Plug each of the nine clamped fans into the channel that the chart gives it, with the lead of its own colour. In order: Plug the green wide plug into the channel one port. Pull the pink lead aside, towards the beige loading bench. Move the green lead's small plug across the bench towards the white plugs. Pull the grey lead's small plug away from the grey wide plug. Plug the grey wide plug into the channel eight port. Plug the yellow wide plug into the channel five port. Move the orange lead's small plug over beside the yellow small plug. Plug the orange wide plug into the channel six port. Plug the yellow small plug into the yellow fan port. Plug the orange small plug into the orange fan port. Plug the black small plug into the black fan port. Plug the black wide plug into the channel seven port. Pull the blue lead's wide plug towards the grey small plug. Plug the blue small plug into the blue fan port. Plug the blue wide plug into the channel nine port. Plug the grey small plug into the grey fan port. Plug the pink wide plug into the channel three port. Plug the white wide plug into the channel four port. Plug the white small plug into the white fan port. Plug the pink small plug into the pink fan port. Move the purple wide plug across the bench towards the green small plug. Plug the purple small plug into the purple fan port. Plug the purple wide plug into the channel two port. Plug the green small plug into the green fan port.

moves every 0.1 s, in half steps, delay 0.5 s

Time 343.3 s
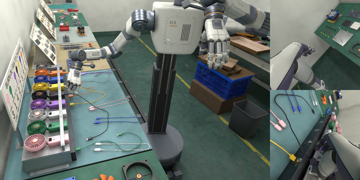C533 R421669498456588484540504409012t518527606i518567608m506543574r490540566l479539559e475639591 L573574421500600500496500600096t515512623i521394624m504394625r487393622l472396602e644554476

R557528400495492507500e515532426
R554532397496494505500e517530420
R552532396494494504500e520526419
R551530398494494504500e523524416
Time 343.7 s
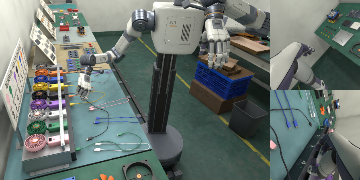C533 R436669482452585477546502411013t518527606i518567608m506543574r490540566l479539559e479645585 L573574421500600500496500600096t515512623i521394624m504394625r487393622l472396602e644554476

R549530402496494505500e526520420
R544526414497496503500
R535520430497496503500
R519512462
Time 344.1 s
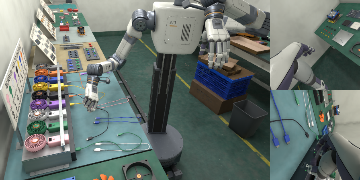C533 R449675460449581471551501414013t518527606i518567608m506543574r490540566l479539559e483652566 L573574421500600500496500600096t515512623i521394624m504394625r487393622l472396602e644554476

hold
R502502501
hold
hold
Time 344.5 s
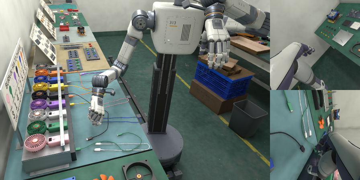C533 R457680443448580468553501415013t518527606i518567608m506543574r490540566l479539559e486655555 L573574421500600500496500600096t515512623i521394624m504394625r487393622l472396602e644554476

hold
R494522498501500498500
R489546495
R485568494503500497500
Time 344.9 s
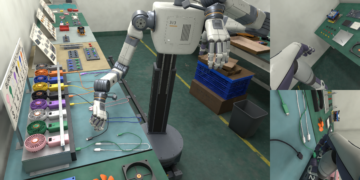C533 R460681438448579467554500416013t518527606i518567608m506543574r490540566l479539559e488655551 L573574421500600500496500600096t515512623i521394624m504394625r487393622l472396602e644554476

R486570492504500495500
R488562493e501500487
R490550493
R495530498
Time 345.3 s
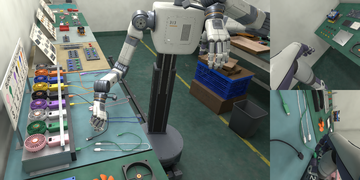C533 R459684438449579467554500416013t518527606i518567608m506543574r490540566l479539559e488655551 L573574421500600500496500600096t515512623i521394624m504394625r487393622l472396602e644554476

hold
Rt500500501i499500501
R499508502i499500501
Rt500500501
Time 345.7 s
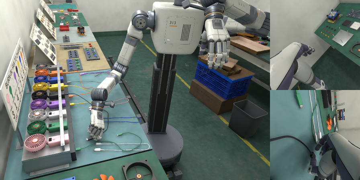C533 R457696437451581469554500416013t518527606i518567608m506543574r490540566l479539559e487655549 L573574421500600500496500600096t515512623i521394624m504394625r487393622l472396602e644554476

R497506501
R496502500i499500501
R496502498
R495502498i499500501
R495504498t500500501
